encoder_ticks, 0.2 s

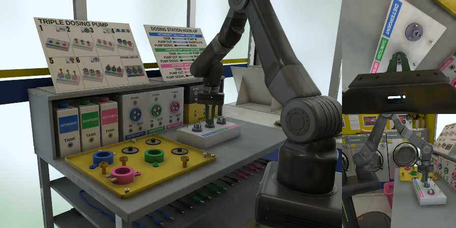R joints 37 46 80 0 54 43, 449 -375 89, 0 0 -100, 99 16 0, 12. Torso joints 468. Base. Camera 93 826 418, 40 -88 -24, -91 -42 1
2469,2567,2962,2050,2661,2543,12,468,0,0,2048

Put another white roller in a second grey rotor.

2468,2573,2964,2049,2653,2543,0,468,0,0,2048
